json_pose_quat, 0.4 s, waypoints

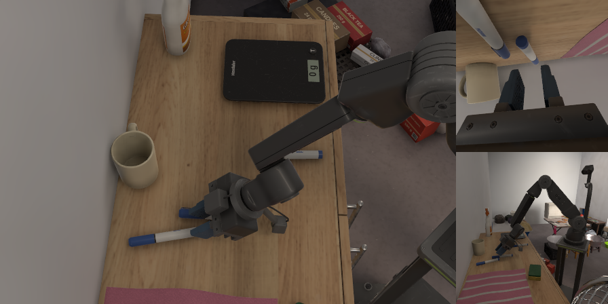R 380 316 69, 42 57 -71, -81 59 0, 28. Camera 97 518 931, 36 -34 -87, -68 -74 0
{"arm": {"position": [0.380, 0.316, 0.069], "rotation": [0.340, -0.418, 0.824, 0.173], "gripper": 0.028}}

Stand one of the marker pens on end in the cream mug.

{"arm": {"position": [0.391, 0.320, 0.067], "rotation": [0.342, -0.415, 0.826, 0.171]}}
